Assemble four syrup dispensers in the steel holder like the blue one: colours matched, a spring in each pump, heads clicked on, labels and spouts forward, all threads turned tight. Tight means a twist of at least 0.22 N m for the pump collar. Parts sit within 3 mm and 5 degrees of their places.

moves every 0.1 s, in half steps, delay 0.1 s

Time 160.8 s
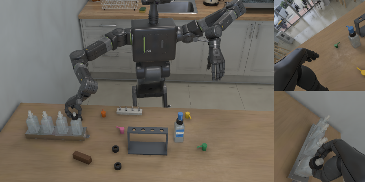C535 R410748545500600500402500521029t515524625i525568626m506567625r490543556l478542551e411700615 L600708583500600500493500600096t515512623i521394624m504394625r487393622l472396602e648647669

R501498502500454500500t500499500i500501500m500501500e470490530
R499498503500412500500i500501500
R499498503500390500500t499499500i500502500m500502500
R499498503499388498500t499498500i500502500m500503500
R501498502499386498500t500496500i500504500m500504500
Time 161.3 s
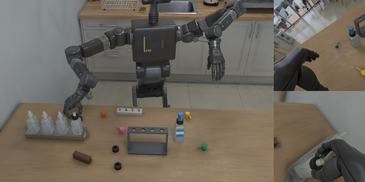C535 R410748545500600501409500458033t515521625i525570626m506570625r490543556l478542551e402698626 L600708584500600500493500600096t515512623i521394624m504394625r487393622l472396602e648646669

R503498501499390498500t500496500i500505500m500505500r500498503l500499504
R502498499497396499500t500498500i499503500r500496505l500499503e467484567
R502498499497404499500m500502500r500499505l501498506
R502496499499412498500t500501500r500499503l500499503
R501496497499418498500r500500502l500500503
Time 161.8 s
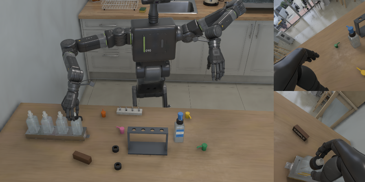C535 R411748545499600501481501402042t515518625i524575626m506575625r490541561l479540556e392695644 L600708584500600500493500600096t515512623i521394624m504394625r487393622l472396602e648646669

R499496498499422498500r500500502l500500502
R500498500499420498500r500500502
R502498499497418499500r500500502
R504498499497418499500r500500502l501500501
R504498501500410500500r500500502
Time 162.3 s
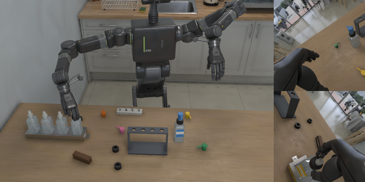C535 R410748545500600500551500414041t515519625i524575626m506575625r490540564l478540558e393696642 L600708584500600500493500600096t515512623i521394624m504394625r487393622l472396602e648646669

R504498501500400500500r500500502e547510413
R504496501497424499500l500499501
R504494501498464501500
hold
hold
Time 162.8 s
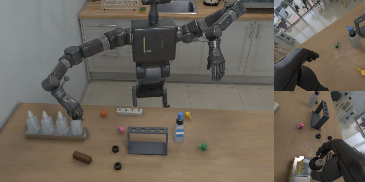C535 R411748545500600500590500457041t515519625i524575626m506575625r490540566l479539560e401699628 L600708583500600500493500600096t515512623i521394624m504394625r487393622l472396602e648647669

hold
hold
R500498500500502500500t500505500i500495500m500496500
Rt500506500i500494500m500495500
R501498502500502500500t500506500i500494500m500495500
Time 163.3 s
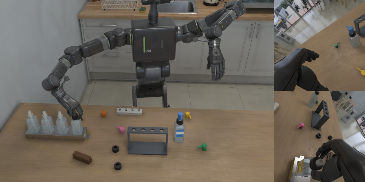C535 R411748545500600500590500457037t515521625i524572626m506573625r490540566l479539560e401699627 L600708584500600500493500600096t515512623i521394624m504394625r487393622l472396602e648647669

R503498501500502500500t500502500i500493500m500495500
R503498501500502500500t500500499i500499499m500495500
R501498502500508500500m500495500
R498500501501542502500t500507499i499496499m500499500
R498500501501580502500t501514498i499492499m500497499r500500498l500501498
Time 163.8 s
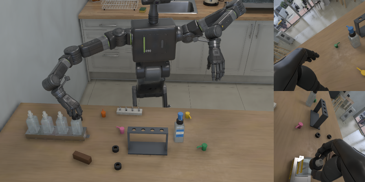C535 R411748545500600500587500451032t515521624i524569625m506567626r490540566l479539560e401699628 L600708583500600500493500600096t515512623i521394624m504394625r487393622l472396602e648647669

R499498504500592500500t501517497i499490499m500496498r500500497l501500497
R501498504497586499500t502517496i499490498m500493497l501500497
R501498502498582501500t503517496r500500497l501501497
R501498502500580500500t504518496i498489497m499492497r500500497l501500497
R502500499502580499500r500500497l500500498
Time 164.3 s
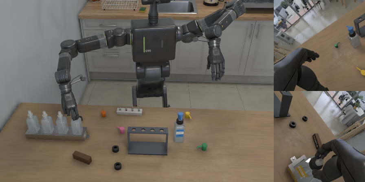C535 R410748545499600500528500404029t514523624i524568626m507568625r490540562l479540556e392696644 L600708584500600500493500600096t515512623i521394624m504394625r487393622l472396602e648647669

R502500499500580500500t504519496r500500497l500500498e501490496
R500498500500586500500t504519495l500500498
R501498502500592500500r500501497l500501498
R500500500501600502500
R500500500501608502500
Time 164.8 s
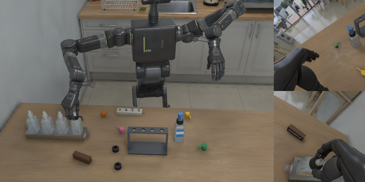C535 R410748545501600500453500412029t515524624i524568626m506567625r491541558l479540553e393695643 L600708584500600500493500600096t515512623i521394624m504394625r487393622l472396602e648647669

R500498500501614502500i498488497r499501499l500501499
R501498502501614502500
R503498501503614501500
R503500503502612499500r500501499l500501499
R503500503502580499500
